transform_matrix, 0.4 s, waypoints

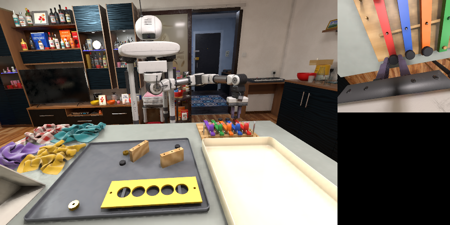R 554 450 64, 0 0 -100, -25 -97 0, 24. Base. Camera 1324 -145 411, -92 21 -33, 23 97 -4
matrix: 0.970 -0.245 0.001 0.554 -0.245 -0.970 -0.001 0.450 0.001 0.001 -1.000 0.064; gripper: 0.024
base: 0.000 0.000 0.000

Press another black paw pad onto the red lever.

matrix: 0.967 -0.245 0.074 0.553 -0.244 -0.969 -0.023 0.451 0.077 0.005 -0.997 0.050; gripper: 0.000
base: -0.001 0.000 0.000
